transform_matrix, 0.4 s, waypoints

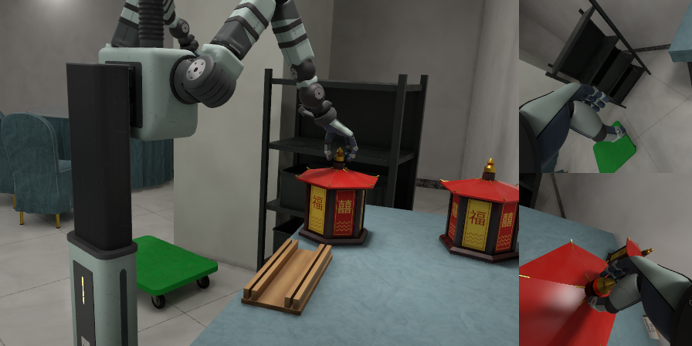R 455 -342 241, 1 1 -100, 82 -57 0, 39, tips 13 14 104, 18 65 105, 3 66 105, -10 65 103. L 452 267 430, 0 -1 -100, -100 0 0, 51, tips 13 -7 104, 18 -71 105, 3 -71 105, -11 -71 102. Base. Camera -672 -1080 487, 71 66 -22, 69 -73 4
right matrix: 0.566 0.824 0.007 0.455 0.824 -0.566 0.013 -0.342 0.015 -0.002 -1.000 0.241; gripper: 0.039; thumb: 0.013 0.014 0.104; index: 0.018 0.065 0.105; middle: 0.003 0.066 0.105; ring: -0.010 0.065 0.103
left matrix: 0.004 -1.000 -0.002 0.452 -1.000 -0.004 -0.007 0.267 0.007 0.002 -1.000 0.430; gripper: 0.051; thumb: 0.013 -0.007 0.104; index: 0.018 -0.071 0.105; middle: 0.003 -0.071 0.105; ring: -0.011 -0.071 0.102
base: 0.000 0.000 0.000

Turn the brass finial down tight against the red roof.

right matrix: -0.161 0.987 0.011 0.456 0.987 0.160 0.007 -0.343 0.005 0.012 -1.000 0.243; index: 0.018 0.064 0.105
left matrix: 0.005 -1.000 -0.002 0.452 -1.000 -0.005 -0.005 0.266 0.005 0.002 -1.000 0.430; gripper: 0.052; ring: -0.010 -0.071 0.102
